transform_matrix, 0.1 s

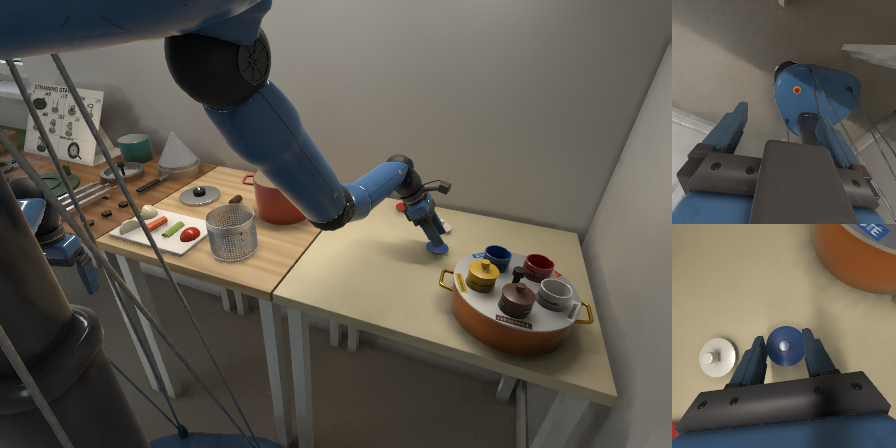R 502 -613 46, -15 -55 -82, -96 27 0, 48. L 231 248 63, 0 0 -100, 0 -100 0, 94. Base. Camera -376 -369 627, 85 4 -53, 5 -100 1
right matrix: -0.219 -0.963 -0.154 0.502 -0.788 0.268 -0.554 -0.613 0.575 -0.001 -0.818 0.046; gripper: 0.048
left matrix: 1.000 -0.001 -0.002 0.231 -0.001 -1.000 0.002 0.248 -0.002 -0.002 -1.000 0.063; gripper: 0.094
base: 0.000 0.000 0.000

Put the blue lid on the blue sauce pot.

right matrix: -0.220 -0.964 -0.151 0.503 -0.788 0.266 -0.555 -0.613 0.575 -0.003 -0.818 0.036; gripper: 0.008
